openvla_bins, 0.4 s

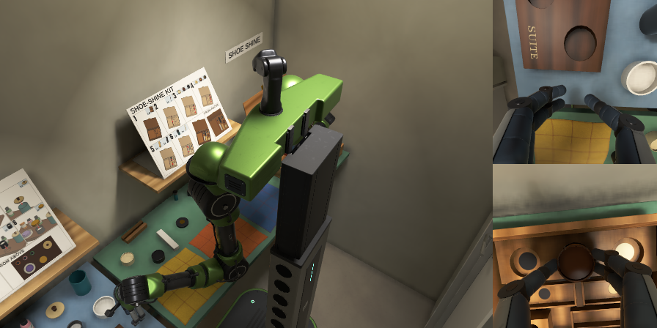R 378 -126 2202, 15 60 78, 79 40 -46, 46, tips 0 -31 145, 12 32 146, -12 32 146. L -397 526 1371, -3 78 63, -77 -42 49, 27, tips 0 23 145, 12 -21 146, -12 -22 147. Base. Camera 2240, 0 -75 -66

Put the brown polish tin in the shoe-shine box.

128 128 128 128 127 129 63 128 128 128 128 128 128 128 128 128 128 128 128 128 128 128 55 128 128 128 128 128 128 128 128 128 128 128 128
